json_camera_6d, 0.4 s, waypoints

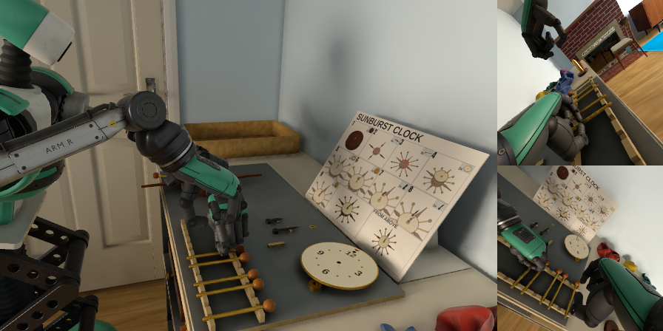R -57 101 570, -4 94 34, 95 -6 30, 8, tips 17 31 107, 18 64 108, 7 43 74, -10 40 66, -22 39 60. L -52 191 734, 9 100 0, -30 3 95, 0, tips 18 -36 106, 19 -54 108, 7 -44 73, -10 -40 65, -22 -39 59. Base. Camera 457, 3 -94 -34
{"right": {"position": [-0.057, 0.101, 0.570], "rotation": [-0.299, -0.331, 0.895, 0.953, -0.065, 0.295], "gripper": 0.008, "thumb": [0.017, 0.031, 0.107], "index": [0.018, 0.064, 0.108], "middle": [0.007, 0.043, 0.074], "ring": [-0.010, 0.040, 0.066], "little": [-0.022, 0.039, 0.060]}, "left": {"position": [-0.052, 0.191, 0.734], "rotation": [-0.951, 0.087, -0.298, -0.296, 0.031, 0.955], "gripper": 0.000, "thumb": [0.018, -0.036, 0.106], "index": [0.019, -0.054, 0.108], "middle": [0.007, -0.044, 0.073], "ring": [-0.010, -0.040, 0.065], "little": [-0.022, -0.039, 0.059]}, "base": [0.000, 0.000, 0.000]}

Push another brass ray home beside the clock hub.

{"right": {"position": [-0.057, 0.101, 0.571], "rotation": [-0.299, -0.331, 0.895, 0.953, -0.065, 0.295], "gripper": 0.008, "thumb": [0.017, 0.031, 0.107], "index": [0.018, 0.064, 0.107], "middle": [0.007, 0.043, 0.075], "ring": [-0.010, 0.040, 0.066], "little": [-0.021, 0.039, 0.060]}, "left": {"position": [-0.051, 0.172, 0.728], "rotation": [-0.953, 0.084, -0.290, -0.289, 0.030, 0.957], "gripper": 0.000, "thumb": [0.018, -0.041, 0.104], "index": [0.020, -0.048, 0.106], "middle": [0.007, -0.044, 0.069], "ring": [-0.010, -0.040, 0.061], "little": [-0.020, -0.040, 0.054]}, "base": [0.000, 0.000, 0.000]}
